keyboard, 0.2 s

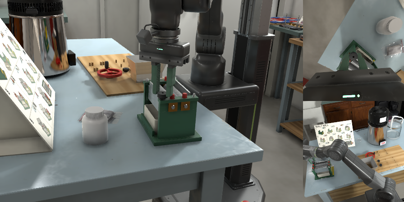R 35 281 797, 0 100 0, -88 0 47, 26. Base. Camera 1256, 1 36 93, 100 -3 0

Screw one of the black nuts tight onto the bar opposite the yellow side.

> e25 x10
